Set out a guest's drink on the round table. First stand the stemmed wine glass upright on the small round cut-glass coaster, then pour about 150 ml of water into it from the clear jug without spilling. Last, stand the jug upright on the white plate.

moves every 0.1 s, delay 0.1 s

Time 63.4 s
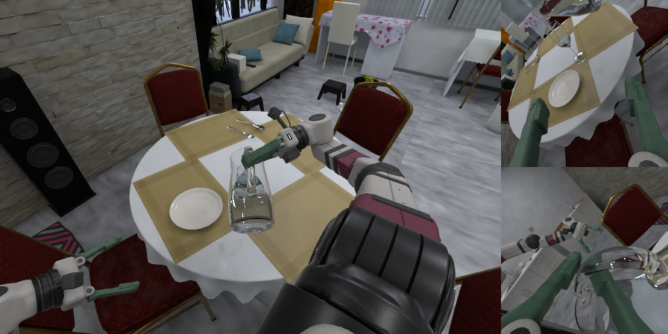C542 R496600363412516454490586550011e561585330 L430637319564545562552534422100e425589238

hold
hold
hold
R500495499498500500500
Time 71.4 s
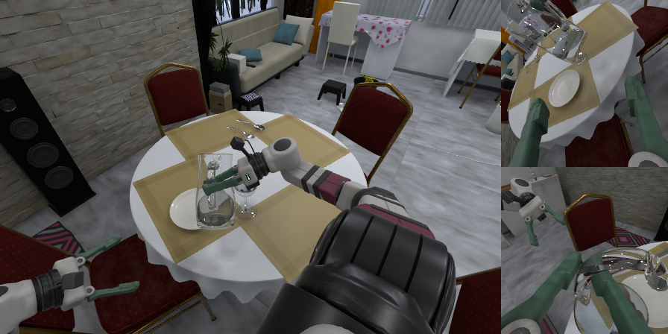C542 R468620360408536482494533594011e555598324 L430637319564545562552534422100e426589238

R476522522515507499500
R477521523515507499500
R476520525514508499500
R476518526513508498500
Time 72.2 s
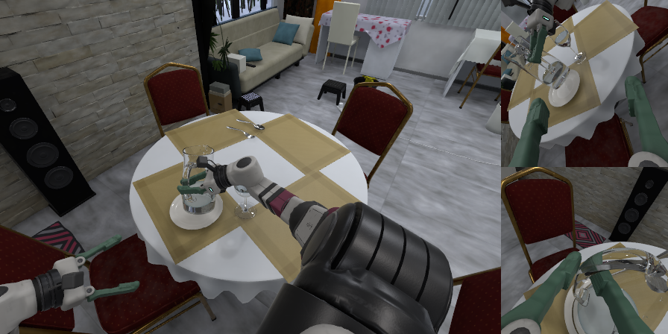C542 R447639380409539510513504599011e529606324 L430637319564545563552534422100e426589238

R491503509506504498500
R495500505505502498500
R498497502
hold
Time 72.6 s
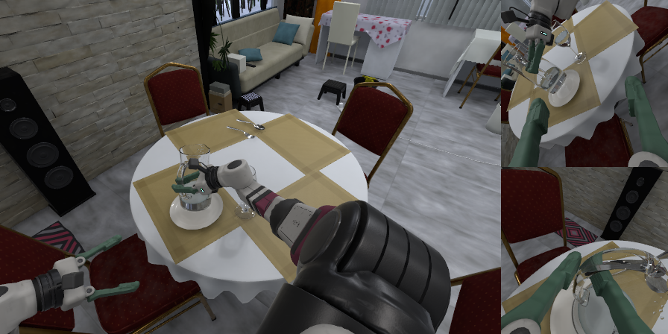C542 R442642385410540516518501598011e520604325 L431637319564545562552534422100e426589238

R502496498
R502496498504500499500
R502496498505500499500
R501496498505500499500
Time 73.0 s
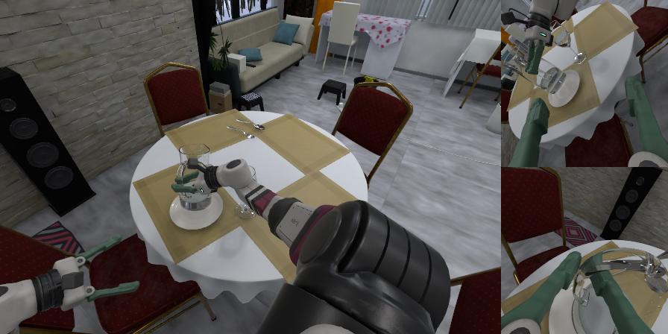C542 R442642385410541517518500598011e520605325 L431637319564545562552534422100e426589238

hold
R501496498504500499500
R501497498
R501500498
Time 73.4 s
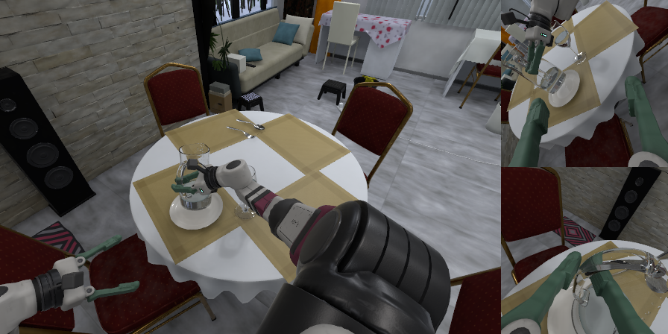C542 R442642385410541518518498598011e521605325 L430637319564545562552534422100e426589238

R500504497504500500500
R499507496505501500500
R500509495505501500500
R500509495505500500500
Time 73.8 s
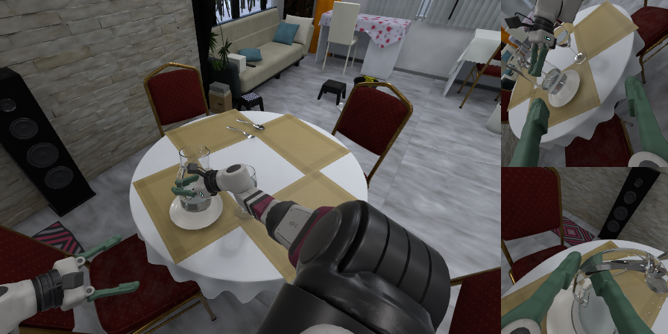C542 R441646384410539519519497598011e519606324 L430637319564545562552534422100e426589238

R499509494505500500500
R499508492506501499500
R499507490506501499500
R499507489506501498500
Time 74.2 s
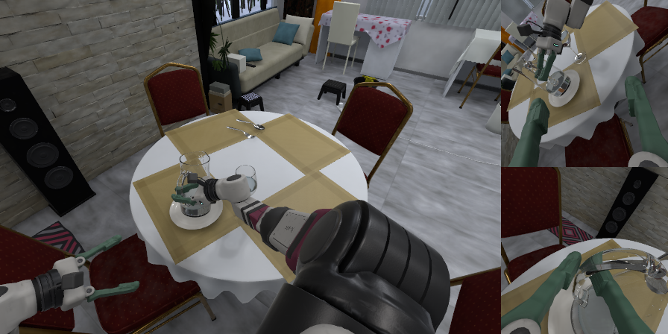C542 R440651382410538521520493598011e516608321 L430637319564545562552534422100e426589238

R499508489506501498500
R499508490504501499500
R499508491504500499500
R499508492504500499500
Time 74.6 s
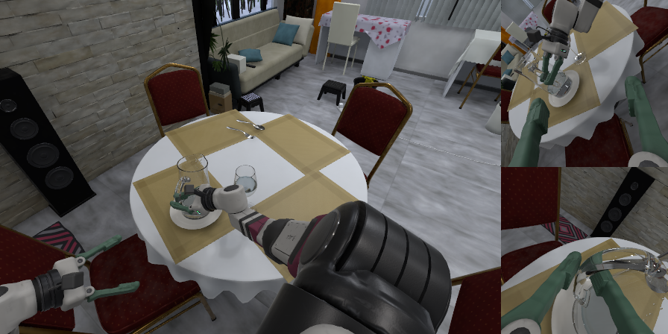C542 R439655379411538526521484596011e517612317 L430637319564545563552534422100e425589239

R498508493503500499500
R499507494503501499500
R500505496
R500503497501500500500
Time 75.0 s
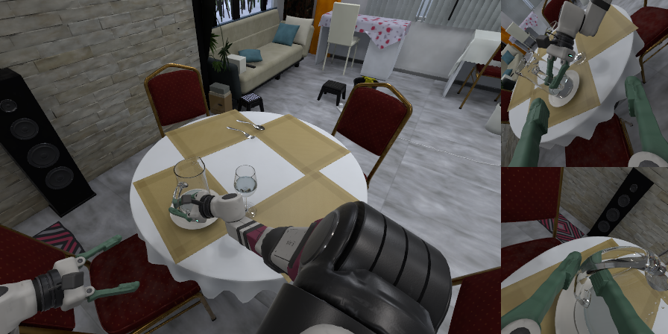C542 R438659376412537529521477595011e517614314 L430637320564545563552535422100e426589239

hold
R501500500
R501500500499500500500
hold
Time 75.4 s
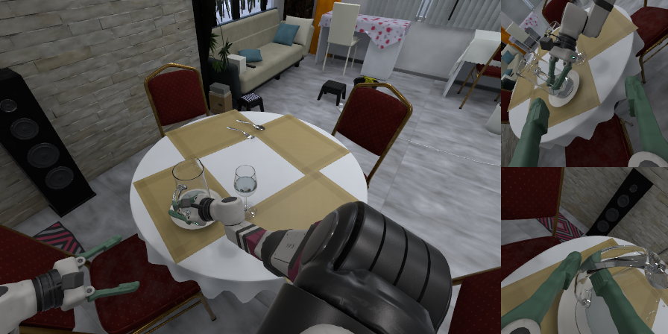C542 R438659375412537529521476595011e517614313 L430637320564545563552535422100e425589239

hold
hold
hold
hold
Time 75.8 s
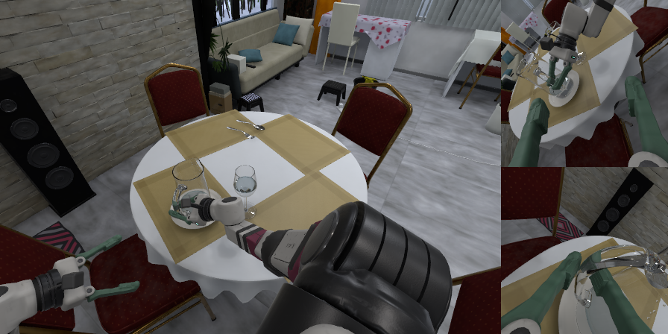C542 R438659375412537529521476595011e517614313 L430637320564545563552535422100e425589239

R500500501498500501535
hold
hold
R500500500499500500500
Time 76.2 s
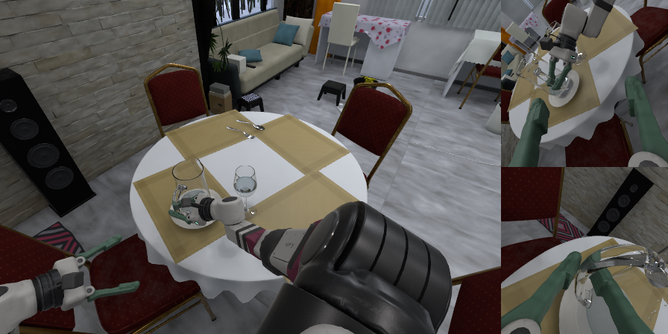C542 R438659376412537529521477595013e516614314 L430637320564545563552535422100e425589239

hold
hold
hold
hold
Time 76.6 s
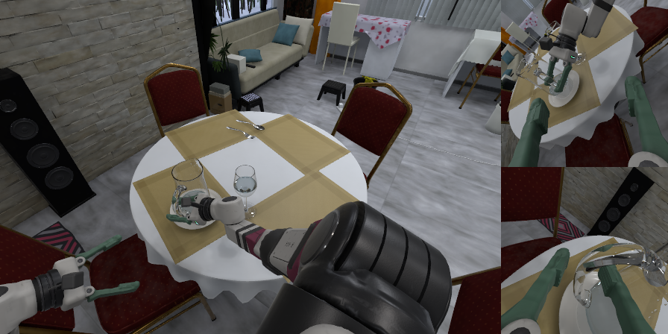C542 R438659375412537528521478595045e516614314 L430637320564545563552535422100e425589239

R501499500
R504498499
R507497497
R512495496
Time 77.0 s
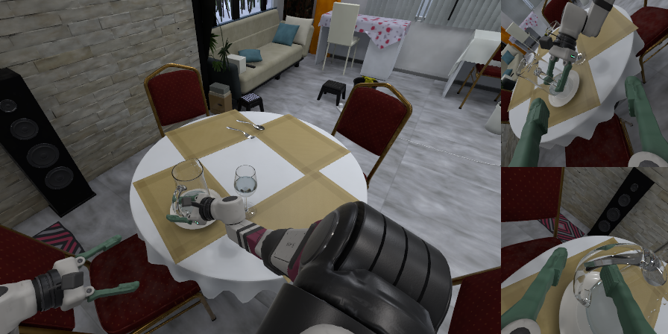C542 R439659375412537528521478595046e519615313 L430637320564545563552535422100e425589239

R517493494
R521491493
R523489493
R523487492
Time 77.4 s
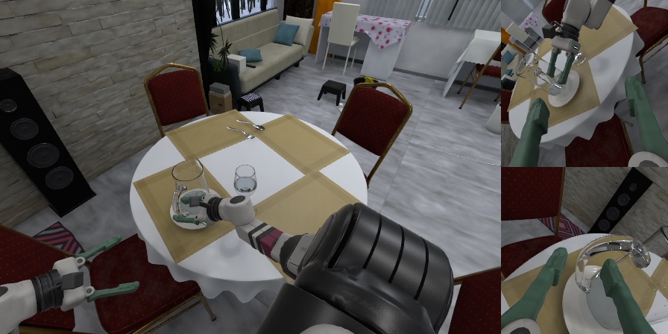C542 R446656373412538529521478595046e528616311 L430637320564545563552535422100e425589239

R523485492
R520482493
R516480494
R510483496
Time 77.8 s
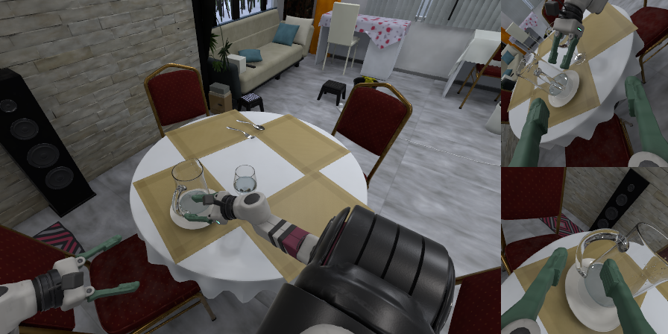C542 R456650370412538529522478595046e542616309 L430637320564545563552535422100e425589239

R506489497
R502495499
R500498500
hold
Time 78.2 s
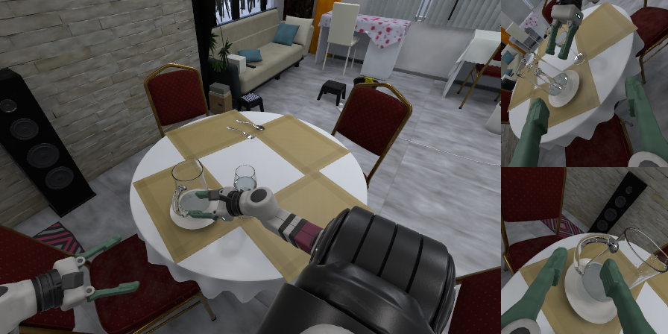C542 R459644369412538529521478595046e548614310 L430636320564545563552535422100e425589239

hold
hold
hold
R500500501
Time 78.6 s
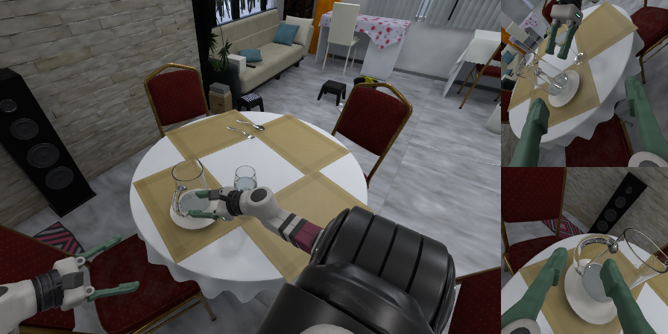C542 R459644369412537528521478595046e548614310 L430637320564545563552535422100e425589239

R500501502
hold
hold
hold
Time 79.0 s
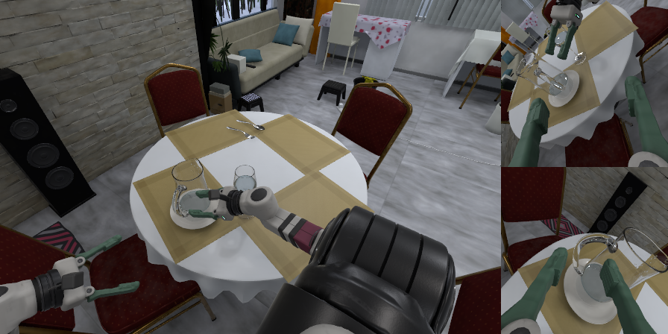C542 R459645369412537528521478595046e547614310 L430637320564545563552535422100e425589239

hold
hold
hold
hold
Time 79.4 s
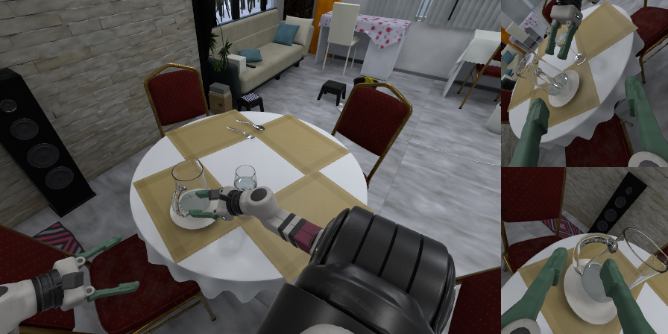C542 R459645369412537528521478595046e547614310 L430637320564545563552535422100e425589239

hold
hold
hold
hold
